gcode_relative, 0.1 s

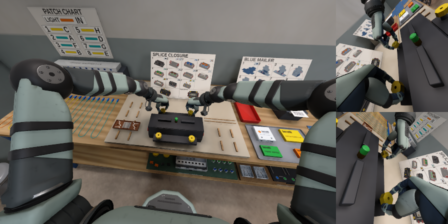R 563 -81 102, -1 0 -100, 62 79 0, 12, tips 12 24 104, 13 59 105, 5 37 54, -9 35 48. L 564 82 100, 0 0 -100, -53 85 0, 13, tips 14 -21 104, 12 -56 105, 5 -37 53, -9 -35 48. Base. Head 6 49. Camera 132 7 583, 65 7 -75, 10 -99 0

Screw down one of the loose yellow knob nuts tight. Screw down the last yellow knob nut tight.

T1 G91 G1 X-0.8 Y0.0 Z-0.1 A-0.1 B0.2 C-10.9 S0.0
T1 M100 (ring) 0.0 1.0 -1.6
T2 G91 G1 X0.0 Y0.0 Z0.0 A0.0 B-0.1 C-10.7 S0.0
